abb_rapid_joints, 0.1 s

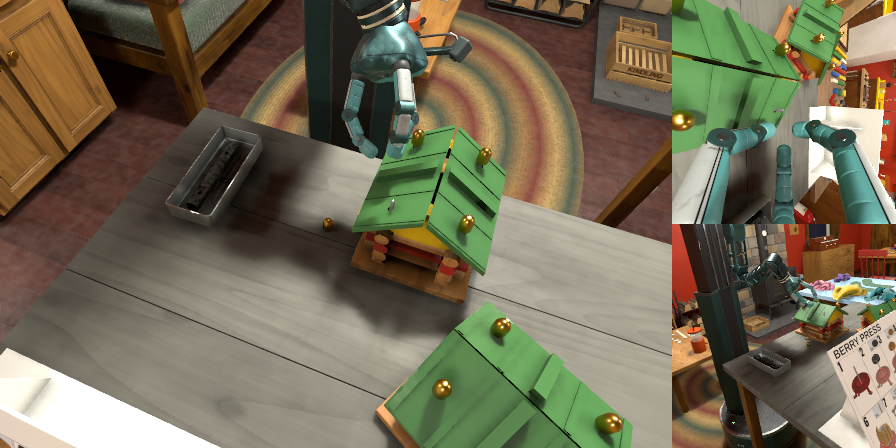R joints 19 -13 130 31 -103 30, 423 -32 186, 76 -7 -65, 39 -74 54, 24, tips 0 -21 152, 17 10 152, -18 10 152. Torso joints 790. Base. Camera 818 -150 590, -56 8 -82, 10 99 2
MoveAbsJ [19.2,-13.0,129.7,31.4,-102.9,29.8], vmax, fine, tool0;
g_MoveTo 24.1;
Set_thumb [0.0,-20.6,152.1];
Set_index [17.5,10.1,152.3];
Set_middle [-17.6,10.1,152.2];
Set_torso [789.6];
Set_base [0.0,0.0,0.0];

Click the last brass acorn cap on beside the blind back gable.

MoveAbsJ [16.8,-15.7,127.4,14.3,-95.0,9.5], vmax, fine, tool0;
g_MoveTo 24.6;
Set_thumb [0.0,-20.2,151.9];
Set_index [16.9,9.9,151.8];
Set_middle [-17.1,9.9,151.7];
Set_base [-0.1,0.0,0.0];
